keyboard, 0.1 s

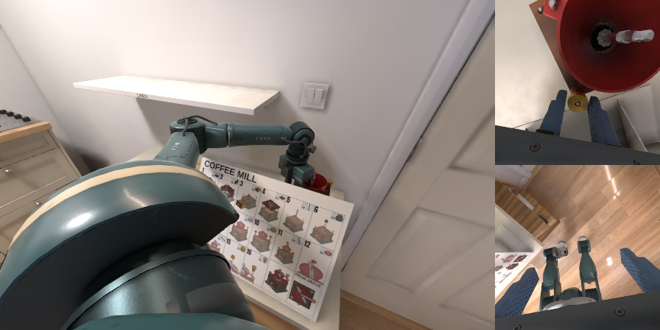R 382 139 -12, 0 100 0, 54 0 -84, 110. L 152 422 461, 2 100 -1, 49 -2 -87, 29. Base. Head 57 34. Camera 557, 0 56 83, 100 0 0

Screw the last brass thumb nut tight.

L> q12 j1
